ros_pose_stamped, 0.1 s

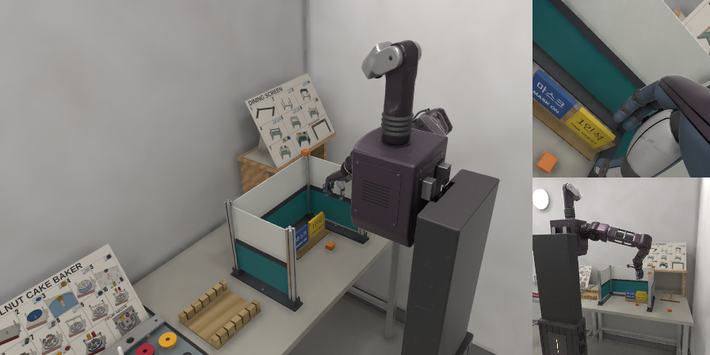R 439 -353 248, 0 0 -100, 100 6 0, 41, tips 13 13 104, 18 66 106, 3 66 105, -11 66 102, -23 68 92. Base. Camera -352 848 1157, 60 -63 -50, -75 -66 -7
pose: {position: {x: 0.4394, y: -0.3530, z: 0.2479}, orientation: {x: -0.687, y: -0.727, z: 0.000, w: 0.003}}
gripper: {position: 0.0410}
thumb: {thumb_x: 0.0126, thumb_y: 0.0127, thumb_z: 0.1043}
index: {index_x: 0.0177, index_y: 0.0664, index_z: 0.1058}
middle: {middle_x: 0.0033, middle_y: 0.0660, middle_z: 0.1048}
ring: {ring_x: -0.0108, ring_y: 0.0661, ring_z: 0.1019}
little: {little_x: -0.0234, little_y: 0.0679, little_z: 0.0918}
base: {forward: 0.0000, left: 0.0000, turn_left: 0.000}

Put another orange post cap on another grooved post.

pose: {position: {x: 0.4454, y: -0.3450, z: 0.1964}, orientation: {x: -0.685, y: -0.729, z: 0.000, w: -0.001}}
gripper: {position: 0.0413}
thumb: {thumb_x: 0.0126, thumb_y: 0.0125, thumb_z: 0.1043}
ring: {ring_x: -0.0107, ring_y: 0.0662, ring_z: 0.1019}
little: {little_x: -0.0234, little_y: 0.0680, little_z: 0.0918}
